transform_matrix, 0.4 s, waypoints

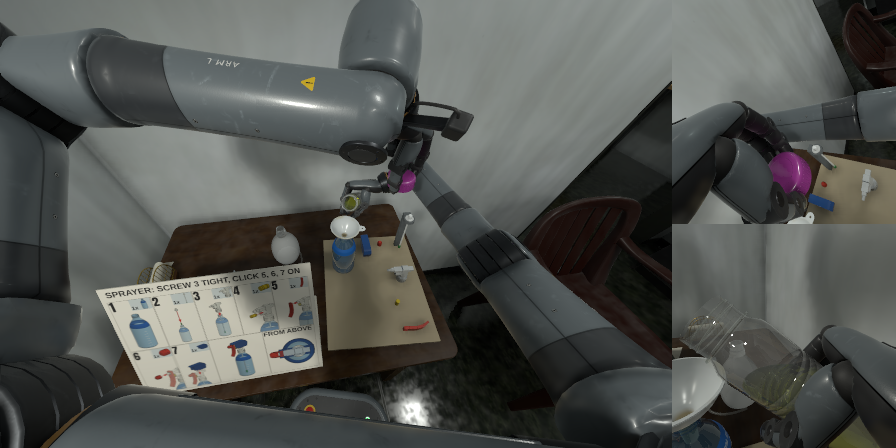R 627 30 178, -47 44 -77, 42 87 24, 12, tips 17 16 122, 24 50 124, 6 38 120, -12 42 118. L 467 -78 434, 0 -1 -100, -84 54 -1, 38, tips 17 -20 123, 26 -75 125, 6 -74 124, -14 -43 56. Base. Head 6 49. Camera 129 8 681, 66 7 -75, 10 -100 0
right matrix: -0.775 0.421 -0.471 0.627 0.210 0.875 0.436 0.030 0.596 0.239 -0.767 0.178; gripper: 0.012; thumb: 0.017 0.016 0.122; index: 0.024 0.050 0.124; middle: 0.006 0.038 0.120; ring: -0.012 0.042 0.118
left matrix: -0.536 -0.844 0.004 0.467 -0.844 0.536 -0.007 -0.078 0.004 -0.007 -1.000 0.434; gripper: 0.038; thumb: 0.017 -0.020 0.123; index: 0.026 -0.075 0.125; middle: 0.006 -0.074 0.124; ring: -0.014 -0.043 0.056
base: 0.000 0.000 0.000
head: 0.100 0.849

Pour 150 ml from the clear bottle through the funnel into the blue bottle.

right matrix: -0.883 0.362 -0.297 0.636 0.229 0.887 0.401 0.028 0.409 0.286 -0.867 0.187; gripper: 0.000; thumb: 0.020 0.038 0.120; index: 0.022 0.025 0.112; ring: -0.012 0.041 0.118
left matrix: -0.536 -0.844 0.005 0.466 -0.844 0.536 -0.006 -0.078 0.003 -0.007 -1.000 0.434; gripper: 0.023; thumb: 0.020 -0.049 0.114; index: 0.025 -0.057 0.121; middle: 0.006 -0.059 0.119; ring: -0.013 -0.043 0.056
head: 0.116 0.837
